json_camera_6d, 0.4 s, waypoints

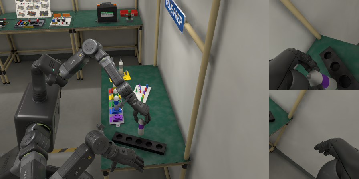R -35 324 1033, 0 80 60, 98 -12 16, 96, tips 15 -12 123, 21 106 124, 4 106 125, -13 107 122, -28 104 102. L 38 186 1414, 0 80 60, -94 -21 28, 26, tips 15 -25 124, 24 -66 125, 6 -67 125, -9 -40 58, -21 -40 52. Base. Camera 1898, 0 -80 -60
{"right": {"position": [-0.035, 0.324, 1.033], "rotation": [-0.197, -0.585, 0.787, 0.980, -0.118, 0.157], "gripper": 0.096, "thumb": [0.015, -0.012, 0.123], "index": [0.021, 0.106, 0.124], "middle": [0.004, 0.106, 0.125], "ring": [-0.013, 0.107, 0.122], "little": [-0.028, 0.104, 0.102]}, "left": {"position": [0.038, 0.186, 1.414], "rotation": [-0.350, 0.563, -0.749, -0.937, -0.209, 0.280], "gripper": 0.026, "thumb": [0.015, -0.025, 0.124], "index": [0.024, -0.066, 0.125], "middle": [0.006, -0.067, 0.125], "ring": [-0.009, -0.040, 0.058], "little": [-0.021, -0.040, 0.052]}, "base": [0.000, 0.000, 0.000]}

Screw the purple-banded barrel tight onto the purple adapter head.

{"right": {"position": [-0.035, 0.323, 1.033], "rotation": [-0.197, -0.583, 0.788, 0.980, -0.118, 0.158], "gripper": 0.096, "thumb": [0.015, -0.012, 0.123], "index": [0.021, 0.106, 0.124], "middle": [0.004, 0.106, 0.125], "ring": [-0.013, 0.107, 0.122], "little": [-0.028, 0.104, 0.102]}, "left": {"position": [-0.019, 0.139, 1.465], "rotation": [0.249, 0.579, -0.776, -0.969, 0.149, -0.199], "gripper": 0.012, "thumb": [0.016, -0.047, 0.118], "index": [0.022, -0.057, 0.123], "middle": [0.006, -0.057, 0.122], "ring": [-0.010, -0.041, 0.057], "little": [-0.021, -0.040, 0.052]}, "base": [0.000, 0.000, 0.000]}
